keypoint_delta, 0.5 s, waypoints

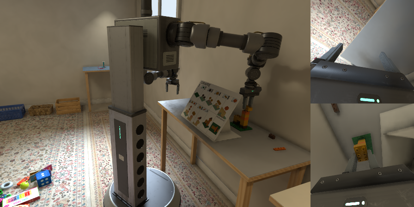R 579 398 1146, 0 100 0, -95 0 -31, 30. L 160 463 1722, 0 100 0, 75 0 -66, 110. Base. Camera 551, 0 32 95, 100 -1 0

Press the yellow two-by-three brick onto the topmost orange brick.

R500504501471501490529501509 L500499500500501500500501500 B500500500
